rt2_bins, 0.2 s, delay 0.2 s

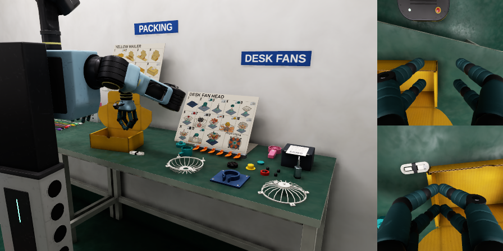R 398 -74 126, 0 0 -100, 9 100 0, 0, tips 19 -8 131, 19 5 131, -19 6 132, -19 -6 132. L 320 141 165, 0 0 -100, 0 100 0, 44, tips 19 30 131, 19 -30 132, -19 -30 131, -19 29 131. Base. Camera -736 -784 455, 92 32 -24, 33 -94 0

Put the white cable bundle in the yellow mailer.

0 124 121 128 128 128 172 178 128 118 128 128 142 128 128 142 129 128 115 129 128 128 128 128 128 128 154 128 128 128 128 128 128 128 128 128 128 128 128 128 128 128
